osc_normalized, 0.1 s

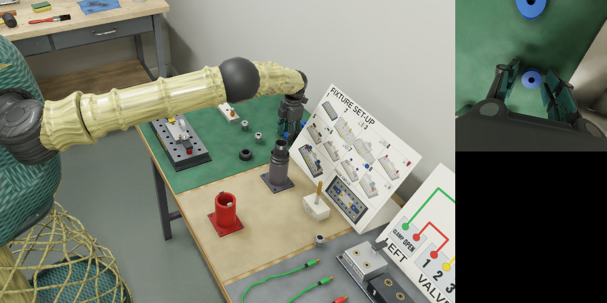R 896 -447 872, -1 0 -100, -39 -92 0, 52. Camera -216 -1115 1894, 57 50 -66, 66 -75 0

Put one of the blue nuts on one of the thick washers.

[0.002, -0.001, 0.000, 0.000, 0.000, 0.000, 0.78]
